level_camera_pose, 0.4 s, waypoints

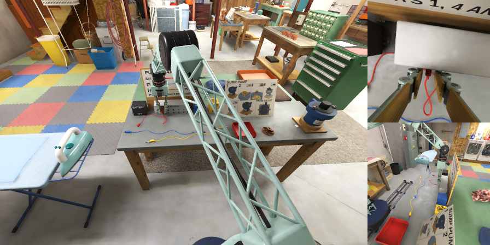R -172 754 925, 0 100 0, 100 0 6, 30. Camera 824, 0 69 72, 100 0 0
R457688481500600500600500506030

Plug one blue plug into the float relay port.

R457687480500600500600500506030
